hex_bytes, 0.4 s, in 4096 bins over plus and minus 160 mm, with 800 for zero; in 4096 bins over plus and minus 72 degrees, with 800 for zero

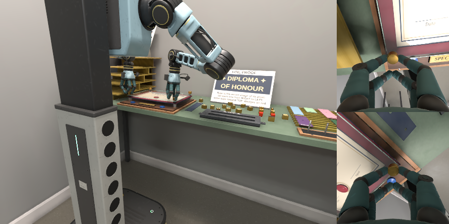R 23 200 956, -9 100 -3, 25 0 -97, 17, tips 19 -16 131, 19 17 131, -19 6 127, -19 -6 128. L -254 201 1096, -5 100 -7, 81 0 -58, 17, tips 19 16 131, 19 -17 131, -19 -7 127, -19 6 127. Base. Camera 1074, 0 29 96, 100 -2 0

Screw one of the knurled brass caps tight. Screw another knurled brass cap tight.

8517557F487E806D63FB57FF7E780980082981480082C8178007D481C8537527FB8747FED77FC5800800800800800800800800800800800800800800800
